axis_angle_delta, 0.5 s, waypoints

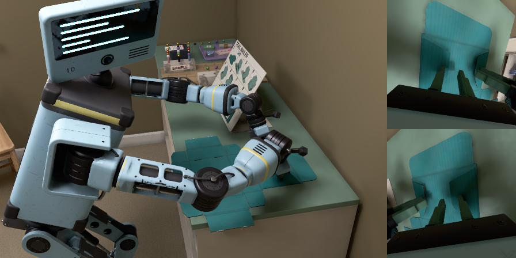R 684 -58 30, 22 42 -88, 10 -91 -41, 30. L 684 44 31, 23 -42 -88, -9 -91 41, 30. Base. Camera 232 -1115 918, 12 84 -53, 98 -17 -5

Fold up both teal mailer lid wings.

right position: 0.1 -1.2 2.5; rotation: -0.98 0.13 -0.13 1.5
left position: 0.0 1.9 2.4; rotation: 0.99 0.12 0.12 1.2; gripper: 3.0
base: 0.0 0.0 0.0
